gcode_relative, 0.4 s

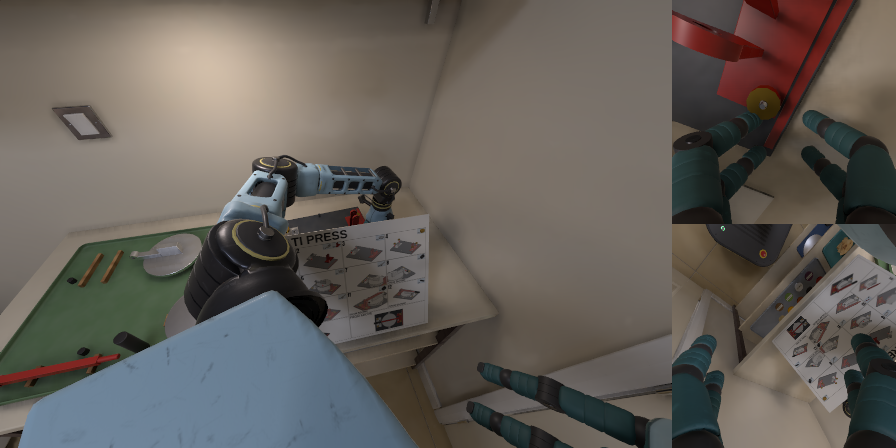R 265 -26 1157, 1 39 -92, -48 81 34, 112, tips 19 -66 131, 19 66 131, -19 66 131, -19 -66 131. L 470 447 854, -1 -1 -100, 98 19 -1, 34, tips 19 23 131, 19 -26 131, -19 -24 131, -19 25 131. Base. Head 60 46. Camera 95 70 1439, 35 60 -72, 87 -50 0

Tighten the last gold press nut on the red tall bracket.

T1 G91 G1 X-0.5 Y1.7 Z0.1
T2 G91 G1 X-10.9 Y-4.3 Z-0.6 A0.1 B-0.3 C9.1 S29.6
T2 M100 (index) 0.0 3.6 -0.4
M100 (base) -0.2 0.1 0.0
